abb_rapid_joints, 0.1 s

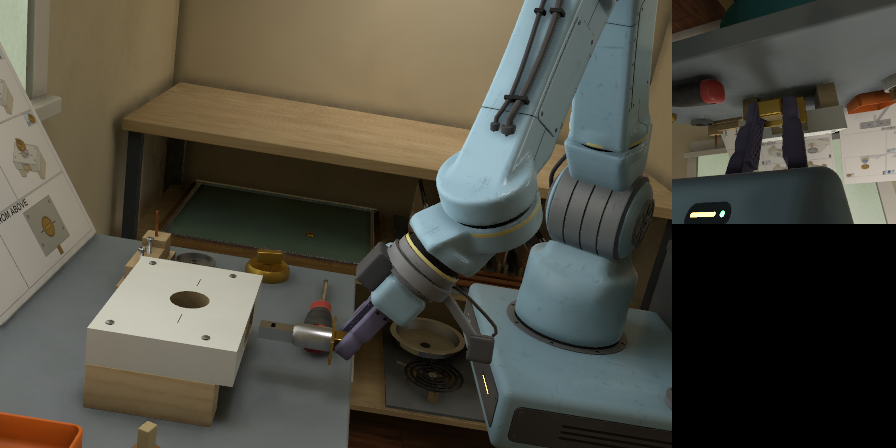R joints -55 25 2 127 -81 33 115, 375 331 67, 52 0 -86, 0 100 1, 19. Torso joints 488. Camera 413 990 411, -1 -95 -33, -99 -4 16
MoveAbsJ [-55.0,25.5,2.4,126.8,-80.6,32.6,114.7], vmax, fine, tool0;
g_MoveTo 19.0;
Set_torso [488.4];

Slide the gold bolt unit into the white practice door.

MoveAbsJ [-54.4,25.8,2.0,126.3,-81.0,32.3,113.7], vmax, fine, tool0;
g_MoveTo 0.0;
